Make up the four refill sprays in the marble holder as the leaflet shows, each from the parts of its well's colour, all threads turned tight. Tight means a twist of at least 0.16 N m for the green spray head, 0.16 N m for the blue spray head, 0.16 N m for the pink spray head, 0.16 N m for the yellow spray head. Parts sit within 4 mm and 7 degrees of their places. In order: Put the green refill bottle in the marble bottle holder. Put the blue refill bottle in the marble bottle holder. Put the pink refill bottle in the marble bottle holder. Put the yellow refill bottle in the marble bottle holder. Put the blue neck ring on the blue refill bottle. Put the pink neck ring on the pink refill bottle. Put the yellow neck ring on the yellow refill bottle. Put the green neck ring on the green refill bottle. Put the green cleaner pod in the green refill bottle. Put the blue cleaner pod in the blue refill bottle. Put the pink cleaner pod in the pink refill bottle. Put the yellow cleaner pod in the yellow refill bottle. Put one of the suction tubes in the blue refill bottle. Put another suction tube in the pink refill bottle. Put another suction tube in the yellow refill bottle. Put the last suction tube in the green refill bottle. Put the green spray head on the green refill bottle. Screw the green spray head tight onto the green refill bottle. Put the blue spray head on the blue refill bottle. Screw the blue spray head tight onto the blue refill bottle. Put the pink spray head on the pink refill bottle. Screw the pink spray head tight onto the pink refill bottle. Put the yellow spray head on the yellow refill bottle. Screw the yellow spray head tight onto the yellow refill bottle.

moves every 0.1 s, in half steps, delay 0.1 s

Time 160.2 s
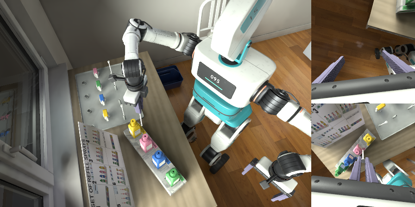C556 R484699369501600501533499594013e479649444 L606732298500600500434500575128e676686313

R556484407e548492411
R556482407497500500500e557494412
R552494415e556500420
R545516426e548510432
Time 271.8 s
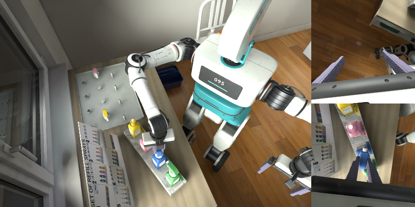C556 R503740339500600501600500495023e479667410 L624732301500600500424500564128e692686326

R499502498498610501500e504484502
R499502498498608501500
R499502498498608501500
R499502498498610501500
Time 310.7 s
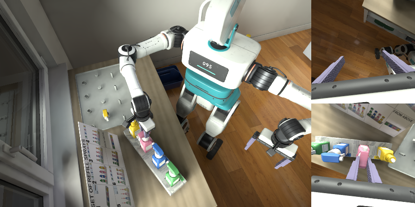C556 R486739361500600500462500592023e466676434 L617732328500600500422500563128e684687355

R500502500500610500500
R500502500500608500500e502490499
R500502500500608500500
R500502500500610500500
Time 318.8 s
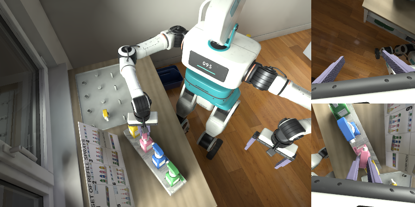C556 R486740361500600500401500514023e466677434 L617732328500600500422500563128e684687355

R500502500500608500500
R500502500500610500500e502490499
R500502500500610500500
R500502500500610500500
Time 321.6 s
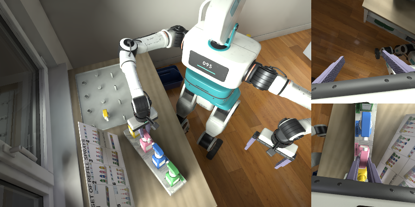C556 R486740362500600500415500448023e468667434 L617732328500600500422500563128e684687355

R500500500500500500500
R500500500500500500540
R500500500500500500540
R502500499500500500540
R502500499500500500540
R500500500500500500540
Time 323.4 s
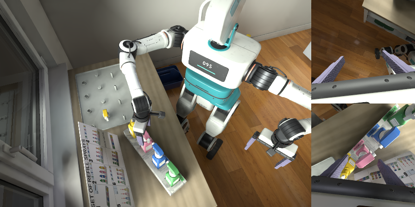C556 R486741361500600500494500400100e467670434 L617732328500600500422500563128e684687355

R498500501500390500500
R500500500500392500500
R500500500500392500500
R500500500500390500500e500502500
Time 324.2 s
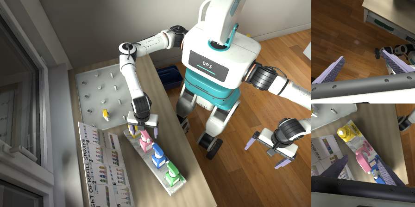C556 R486740361500600500600500493100e467673434 L617732328500600500422500563128e684687355

R500500500500390500500
R500500500500392500500
R500500500500392500500
R500500500500390500500
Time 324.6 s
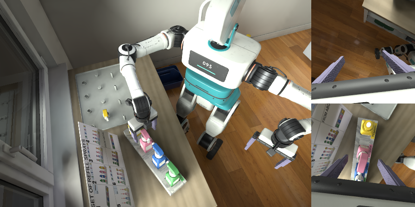C556 R486740361500600500572500570100e467675434 L617732328500600500422500563128e684687355

R500500500500390500500
R500502500500392500500
R500502500500392500500
R500500500500390500500e502498496
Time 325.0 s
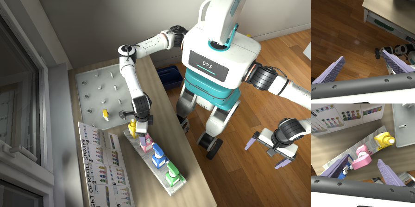C556 R486741361500600500497500600100e466676434 L617732328500600500422500563128e684687355

R500500500501390502500
R500498500500392500500
R500500500500392500500
R500500500500392500500
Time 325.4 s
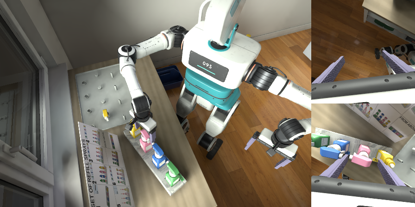C556 R486740361500600500424500565100e466677434 L617732328500600500422500563128e684687355

R500500500501390502500
R500500500501398502500
R500500500500438500500
R500500500500478500500
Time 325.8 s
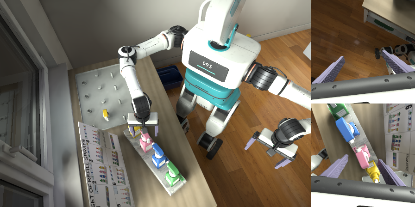C556 R486740361500600500400500493100e466678434 L617732328500600500422500563128e684687355

hold
hold
R500500500500502500460
R500500500500502500460
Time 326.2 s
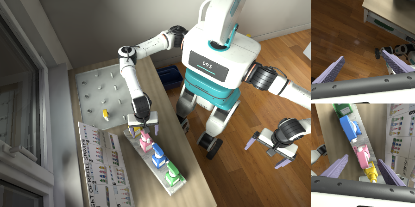C556 R486740361500600500401500489100e466678434 L617732328500600500422500563128e684687355

R500500500500500500460
R500500500500500500460
R500500500500500500460
R500500500500500500460
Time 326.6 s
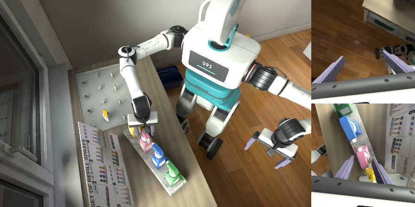C556 R486740361500600500401500490060e466678434 L617732328500600500422500563128e684687355

R500500500500500500460
R500500500500500500460
hold
hold
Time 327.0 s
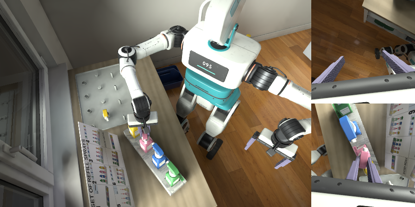C556 R486740361500600500401500490024e466678434 L617732328500600500422500563128e684687355

hold
hold
R500500500500506500500
R500500500500542500500
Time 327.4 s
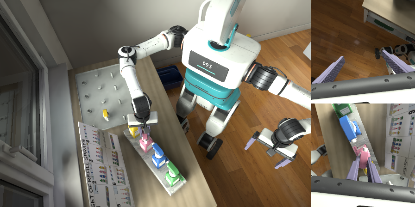C556 R486740361500600500400500490023e466678434 L617732328500600500422500563128e684687355

R500500500500582500500
R500502500500600500500
R500502500500602500500e500492503
R500502500500600500500
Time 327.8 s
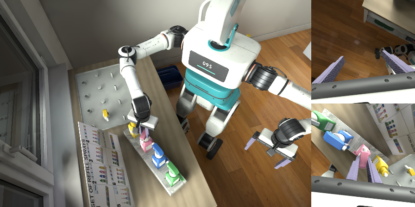C556 R486741361500600500413500549023e466678434 L617732328500600500422500563128e684687355

R500502500500600500500
R500502500500602500500
R500502500500602500500
R500502500500602500500
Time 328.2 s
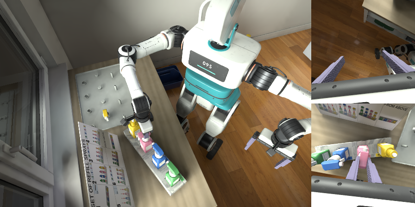C556 R486741361500600500481500598023e467676434 L617732328500600500422500563128e684687355

R500502500500602500500
R500502500500602500500
R500502500500598500500
R500502500500588500500e501488502
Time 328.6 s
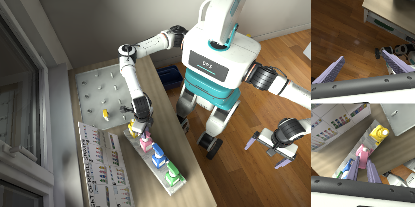C556 R486741361500600500547500588023e467676434 L617732328500600500422500563128e684687355

R500502500500576500500
R500502500500558500500
R500502500500540500500
R500500500500520500500
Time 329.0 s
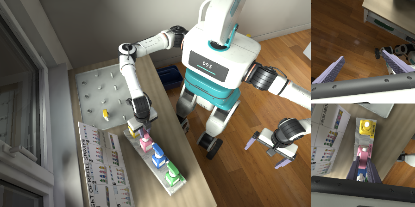C556 R486741361500600500585500552023e467674434 L617732328500600500422500563128e684687355

hold
R500500500502504499500
hold
R501500502502502499500
R501500502502490499500
R501500502502480499500
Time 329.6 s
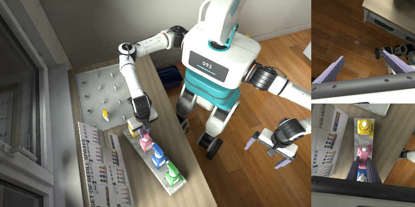C556 R486741361500600499586501552023e466674434 L617732328500600500422500563128e684687355

R500500500502482499500
hold
hold
hold
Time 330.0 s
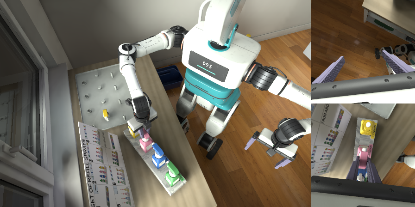C556 R486741361500600500580500560023e467674434 L617732328500600500422500563128e684687355

R501502502500500500521
hold
hold
hold
hold
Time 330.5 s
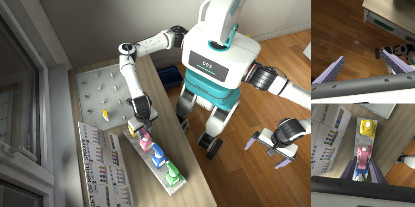C556 R486741362499600500580501560044e466674434 L617732328500600500422500563128e684687355

hold
R502484499
R500460500
R494438505500510500500
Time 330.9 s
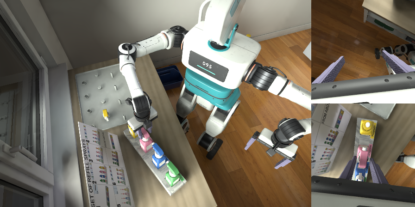C556 R486738361500600500580500560044e467674434 L617732328500600500422500563128e684687355

R480424517500530500500
R466438528500552500500
R452474540502570499500
R445506546502582499500
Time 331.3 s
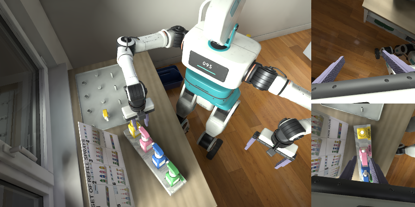C556 R479725367500600500596500527044e464667441 L617732328500600500422500563128e684687355

R443520547500586500500
R446522547500586500500
R444522549500584500500
R443522547500584500500
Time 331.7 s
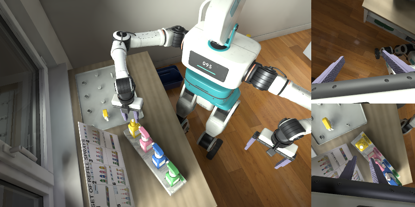C556 R468729377500600500596500470044e459668450 L617732328500600500422500563128e684687355

R443522547500586500500
R443522547502586499500e486502548
R446522547502586499500
R445522546500586500500
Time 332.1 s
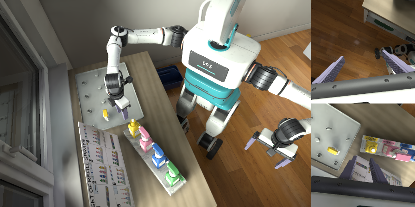C556 R456734387500600500557499418044e455670461 L617732328500600500422500563128e684687355

R444524549501584502500
R443522547501584502500
R445520546500586500500
R445522546500586500500
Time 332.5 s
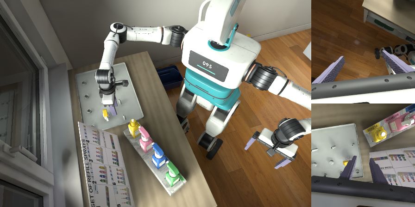C556 R443739398500600500496500400044e453672471 L617732328500600500422500563128e684687355

R443522547500586500500
R443522547500586500500e498504533
R444524549500584500500
R446536545500580500500
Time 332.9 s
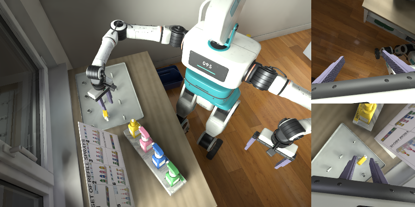C556 R431744408500600499435500424044e452674480 L617732328500600500422500563128e684687355

R451556541503574500500
R463572531501558502500
R477582519500536500500
R488574510500518500500
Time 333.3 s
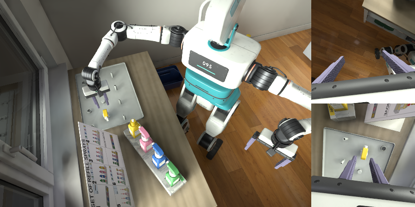C556 R422757416500600500407500464044e452679484 L617732328500600500422500563128e684687355

R495556504
R500532500
R502512499
R500502500
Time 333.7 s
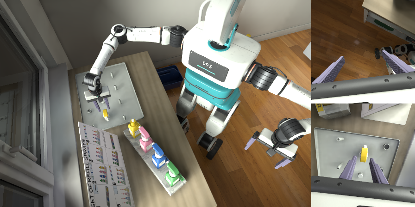C556 R421768417500600500405500469044e452683484 L617732328500600500422500563128e684687355

R500500500
hold
R500510500
R497530500500498500500
R496544498500496500500
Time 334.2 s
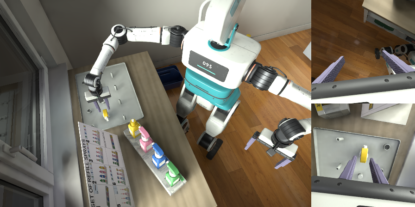C556 R421769417500600500405500469044e452684484 L617732328500600500422500563128e684687355

R497548500
R500540500
R500528500
R499516498e499498493
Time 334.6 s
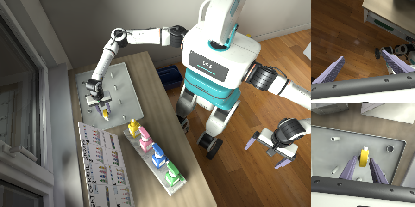C556 R420779417500600500406500467044e452688481 L617732328500600500422500563128e684687355

hold
R500500500
hold
hold
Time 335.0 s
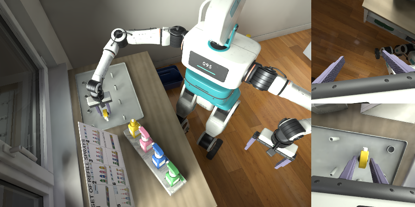C556 R420780417500600500406500467044e452687480 L617732328500600500422500563128e684687355

R500500500500500500460
R500500500500500500460
R500500500500500500460
hold
R500500500500500500462
hold
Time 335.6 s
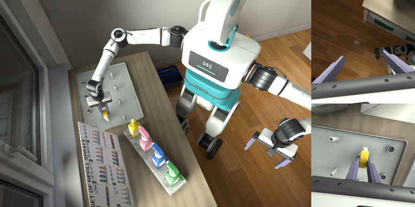C556 R420780417500600500406500467023e452687481 L617732328500600500422500563128e684687355

R500486500
R500462500
R505434496500490500500
R512412493500476500500
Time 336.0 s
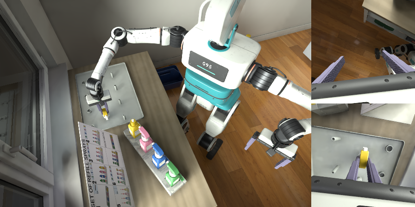C556 R420775417500600500406500466023e452686482 L617732328500600500422500563128e684687355

R521410488500456500500
R532424482500434500500
R536444478502420499500
R538460477502416499500
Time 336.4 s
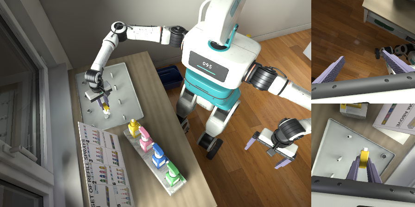C556 R426757414499600499427499432023e452680484 L617732328500600500422500563128e684687355

R539468475500416500500
R539470475500416500500e501484489
R539470475500416500500e500484482
R539470475500414500500e501486486
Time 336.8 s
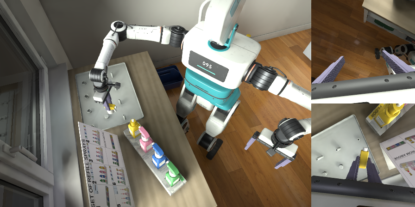C556 R435748408500600500491500400023e452676481 L617732328500600500422500563128e684687355

R539470475500414500500
R539470475500416500500
R539472475502416499500
R538470477502416499500
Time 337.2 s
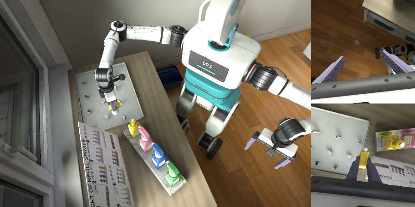C556 R443743403499600500546500411023e452675478 L617732328500600500422500563128e684687355

R538470477499416498500
R539470475499414498500
R539470475500414500500e505482475
R539470475500416500500
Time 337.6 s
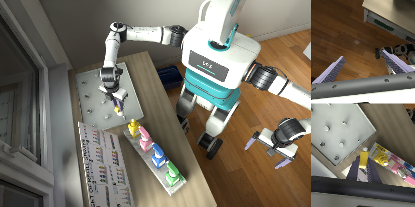C556 R451736397500600500591500458023e453673473 L617732328500600500422500563128e684687355

R539470475500416500500
R538470477500414500500
R538470477500416500500
R538472477500418500500
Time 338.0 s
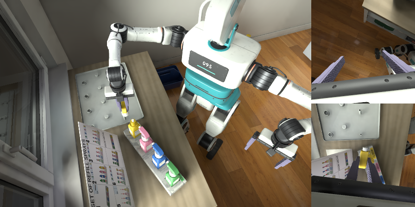C556 R460729392500600500598500522023e454670467 L617732328500600500422500563128e684687355

R532486482502432499500
R518510488502458499500
R506518495500482500500
R502510499
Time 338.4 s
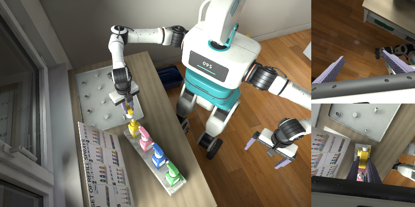C556 R465729388500600500579500561023e455670462 L617732328500600500422500563128e684687355

hold
hold
R508502491499500498500
R514504483499498498500
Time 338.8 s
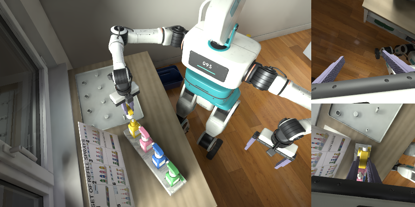C556 R466729388500600500579500561023e455670462 L617732328500600500422500563128e684687355

R516504479e506494482
R515504480e506494482
R508512488e502502490
R502524496499500498500e498508501
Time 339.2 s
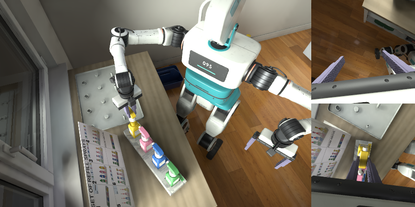C556 R469730384500600500579500562023e456669458 L617732328500600500422500563128e684687355

R500528500e497512503
R500524500
R500514500
R500510500500500500500
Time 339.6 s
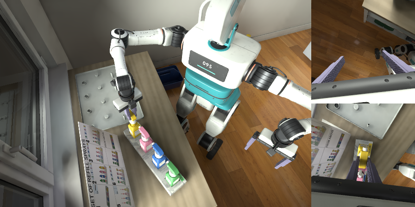C556 R469735384501600499579500562023e456671458 L617732328500600500422500563128e684687355

hold
hold
hold
hold
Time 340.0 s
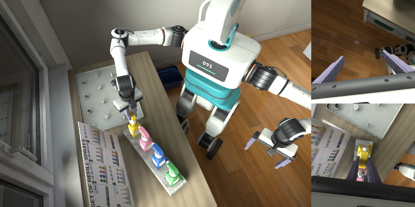C556 R469735384500600499579501562023e456671458 L617732328500600500422500563128e684687355

R500502500
R500496500
hold
R498496501
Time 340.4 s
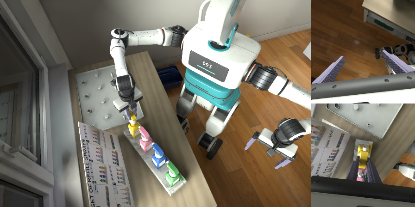C556 R469734384501600499579500562023e456671458 L617732328500600500422500563128e684687355

R498500501
hold
R500506500
R500510500
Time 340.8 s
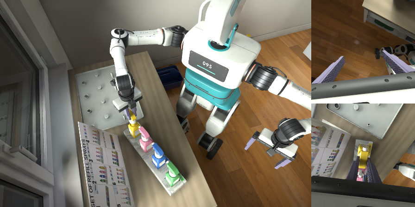C556 R469735384501600499579500562023e456671458 L617732328500600500422500563128e684687355

R500508500
hold
hold
R500508500
R499514498
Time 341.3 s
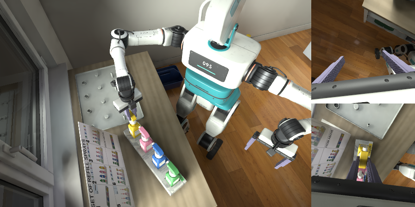C556 R469736384501600499579500562023e455672458 L617732328500600500422500563128e684687355

R500512500
hold
R500500500
hold
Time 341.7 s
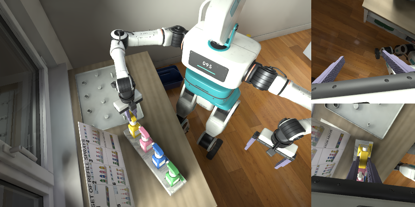C556 R469738384501600499579500562023e455673458 L617732328500600500422500563128e684687355

hold
R500506500
R500510500500508500500
R500508500500542500500
R500506500500578500500
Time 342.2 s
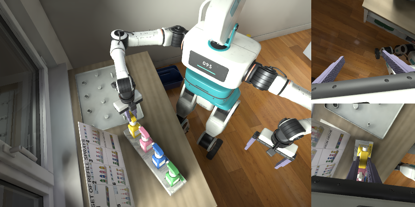C556 R469738384500600499583500556023e455673458 L617732328500600500422500563128e684687355

R500506500500594500500
R500506500499598498500e501490502
R500506500499598498500
R500506500500598500500
